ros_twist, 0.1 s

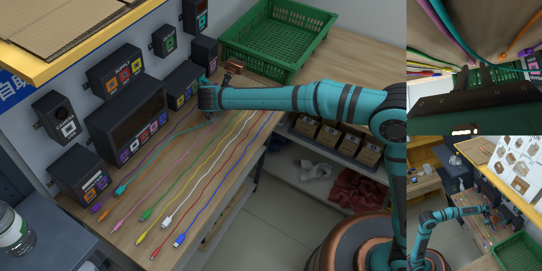R 813 -270 22, -16 -79 -59, 98 -19 0, 25. Camera 551 615 906, 26 -57 -78, -91 -42 0

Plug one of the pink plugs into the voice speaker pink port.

twist: {linear: {x: 0.000, y: 0.000, z: 0.000}, angular: {x: 0.00, y: 0.00, z: 0.00}}
gripper: {position: 0.025}
